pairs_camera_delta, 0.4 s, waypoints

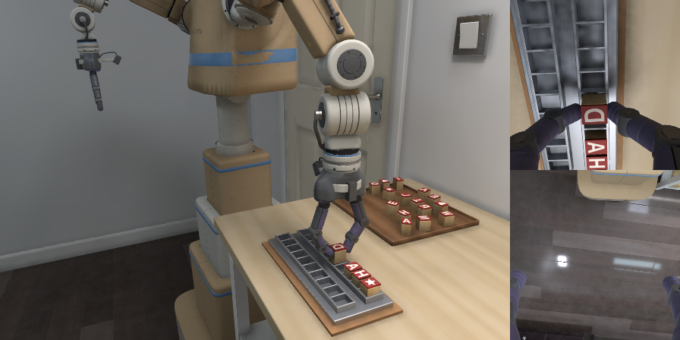R -479 -205 1104, 5 94 33, 42 28 -86, 126, tips 0 -74 146, 0 74 147. L 146 135 631, 4 94 33, 94 -15 31, 19, tips 0 18 146, 0 -18 146. Base. Camera 395, -5 -94 -33

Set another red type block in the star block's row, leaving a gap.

R: position x=+0 y=+0 z=+0 rotation rx=-0.1 ry=+0.0 rz=+0.0 | L: position x=+0 y=+11 z=+3 rotation rx=-0.1 ry=+0.0 rz=+0.0 grip=+3 thumb thumb_x=+0 thumb_y=+2 thumb_z=+0 index index_x=+0 index_y=-2 index_z=+0 | base forward=+0 left=+0 turn_left=+0.0
